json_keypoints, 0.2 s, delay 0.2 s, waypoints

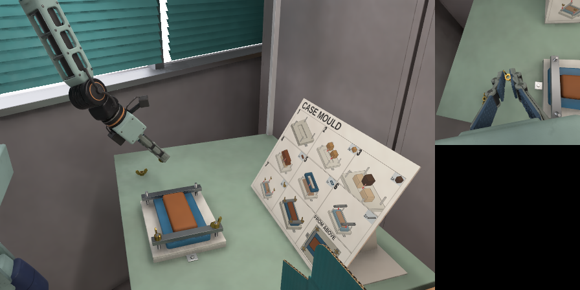R 467 226 106, 60 21 -77, 33 -95 -1, 14. Base. Camera 341 -709 568, 28 86 -42, 95 -31 -1
{"arm": {"points": [395.1, 200.3, 198.6, 461.6, 242.1, 106.3, 472.6, 210.1, 105.9]}, "base": [0.0, 0.0, 0.000]}

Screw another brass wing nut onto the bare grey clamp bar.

{"arm": {"points": [425.0, 132.7, 203.5, 500.1, 148.0, 110.6, 501.3, 128.0, 110.4]}, "base": [0.4, 0.0, 0.000]}
